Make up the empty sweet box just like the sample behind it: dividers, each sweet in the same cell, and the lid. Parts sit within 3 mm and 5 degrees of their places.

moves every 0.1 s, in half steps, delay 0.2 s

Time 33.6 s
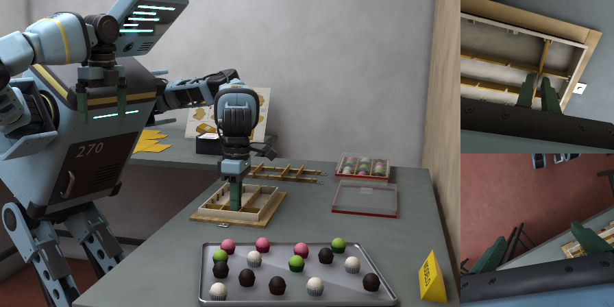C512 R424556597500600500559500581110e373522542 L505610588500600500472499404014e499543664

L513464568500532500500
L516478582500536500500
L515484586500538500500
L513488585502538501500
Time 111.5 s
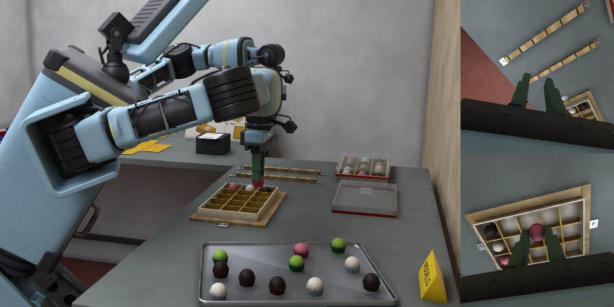C512 R520594601499600500473500404027e504531526 L533575691500600500547500412025e460526717

R510526534
R504524512
R502514501
R501504498
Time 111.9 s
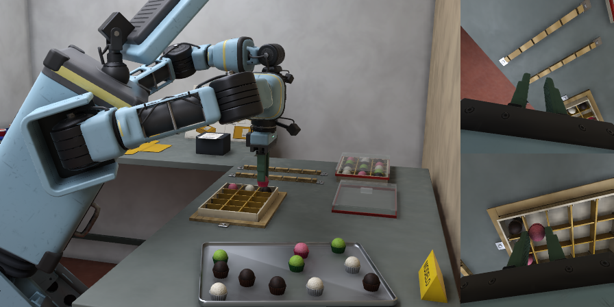C512 R524599615499600500474500404027e505535540 L533575691500600500547500412025e460526717

hold
hold
R501506498
R501512498
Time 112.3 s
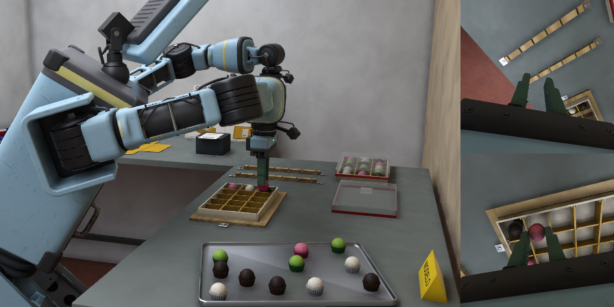C512 R524601615499600501474501404027e506536540 L533575691500600500547500412025e460526717

R498520499
R498526499
R498526499
R500522500
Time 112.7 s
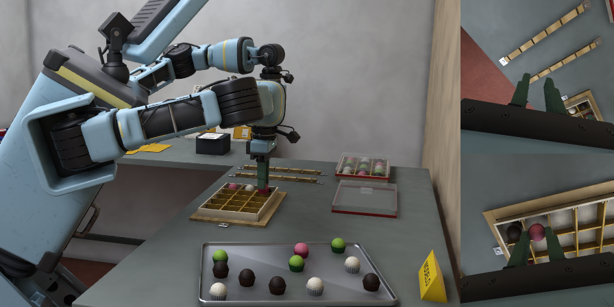C512 R524604615500600501473501404027e506537540 L533575691500600500547500412025e460526717

R500514500
R500510500498500499505
hold
hold
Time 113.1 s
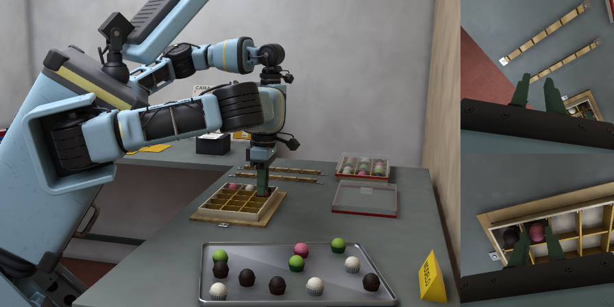C512 R524608615500600501473501404027e507540540 L533575691500600500547500412025e460526717

hold
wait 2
R500488500
R500474497
R496462478
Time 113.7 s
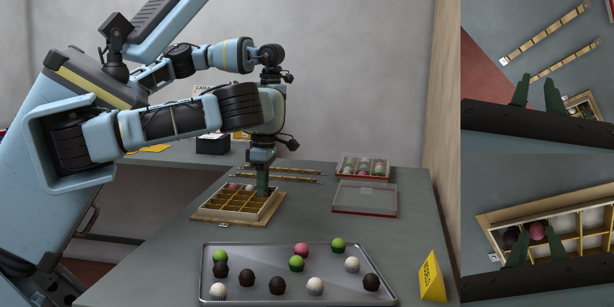C512 R524608615500600500474500404032e507540540 L533575691500600500547500412025e460526717

R491456454500500500503
R485460428
R480470407e485476404
R478480396e478478396
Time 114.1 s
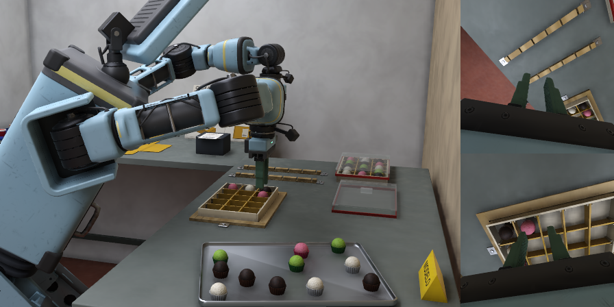C512 R522600608500600500474500404035e506536535 L533575691500600500547500412025e460526717

R477484393
R477488393
R478492392
R478494392
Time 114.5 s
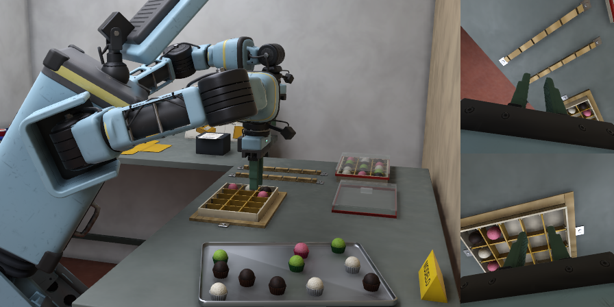C512 R518596586501600500473501404035e501532513 L533575691500600500547500412025e460526717

R475494392
R477496393e439512406
R477498393e432518408
R476500395e428524415
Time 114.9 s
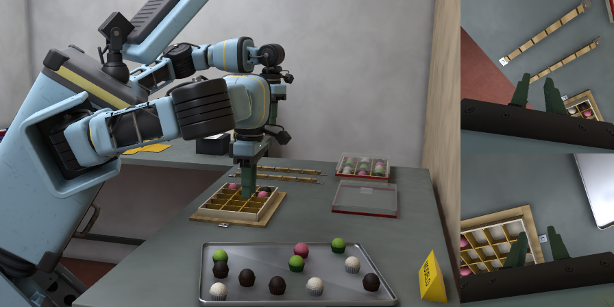C512 R513594562500600500473501404035e491534491 L533575691500600500547500412025e460526717

R477500393
R477502393
R477506393
R479508395
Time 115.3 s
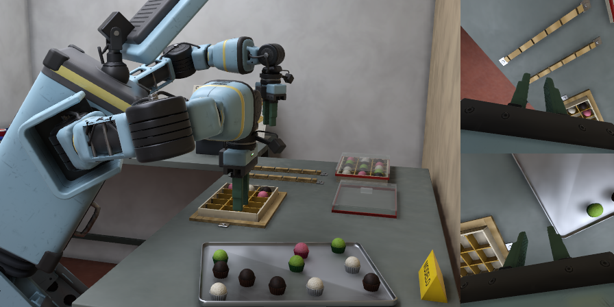C512 R508594539500600500473501404035e475539471 L533575691500600500547500412025e460526717

R477510393
R478514396
R480518400
R482522414500500500500
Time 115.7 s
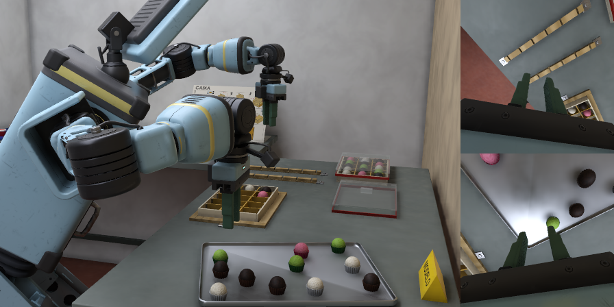C512 R503596515501600500473500404035e455550458 L533575691500600500547500412025e460526717

R486526434
R492526460
R497522483
R501512496
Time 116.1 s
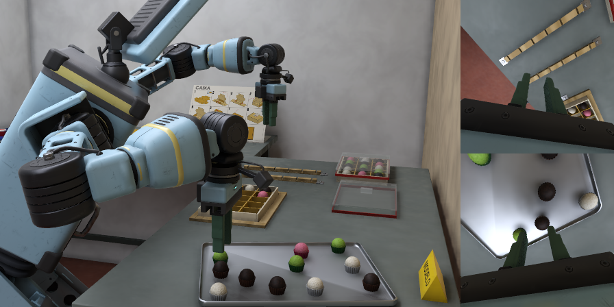C512 R499601498501600501473501404035e438559453 L533575691500600500547500412025e460526717

hold
R500500500
hold
R500502500
R500508500
R498516499
